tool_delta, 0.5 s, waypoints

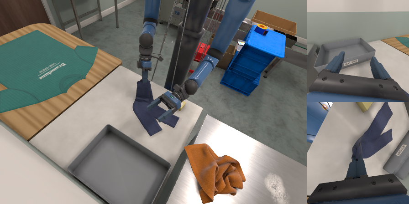R 25 676 660, 4 92 -40, 25 -39 -89, 4. L 78 617 395, -77 24 -59, -56 19 81, 78. Base. Camera 800, 9 80 59, 99 -11 0

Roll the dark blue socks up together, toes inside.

R440609493478499476496 L506528495488515391489 B500500500
